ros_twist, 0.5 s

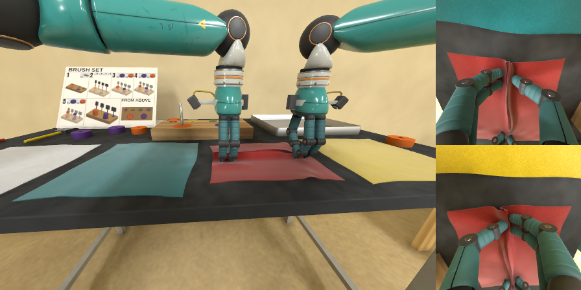R 523 -200 15, -2 0 -100, -100 -7 2, 3, tips 0 -10 143, 12 10 145, -12 10 145. L 510 -20 16, -1 1 -100, 100 5 -1, 13, tips 0 15 144, 12 -16 146, -12 -16 146. Base. Head 0 20. Camera 191 0 153, 94 0 -34, 0 -100 0

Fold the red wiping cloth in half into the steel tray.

right_twist: {linear: {x: 0.000, y: 0.001, z: 0.003}, angular: {x: 0.00, y: 0.00, z: 0.00}}
right_gripper: {position: 0.019}
right_thumb: {thumb_x: 0.000, thumb_y: -0.007, thumb_z: 0.001}
right_index: {index_x: 0.000, index_y: 0.004, index_z: 0.003}
right_middle: {middle_x: 0.000, middle_y: 0.002, middle_z: 0.003}
left_twist: {linear: {x: -0.001, y: 0.000, z: -0.001}, angular: {x: 0.00, y: 0.00, z: 0.00}}
left_gripper: {position: 0.000}
left_thumb: {thumb_x: 0.000, thumb_y: -0.002, thumb_z: 0.001}
left_index: {index_x: 0.000, index_y: 0.006, index_z: -0.001}
left_middle: {middle_x: 0.000, middle_y: 0.003, middle_z: 0.001}
cmd_vel: {linear: {x: 0.000, y: 0.000}, angular: {z: 0.000}}
head: {pan: 0.00, tilt: 0.00}
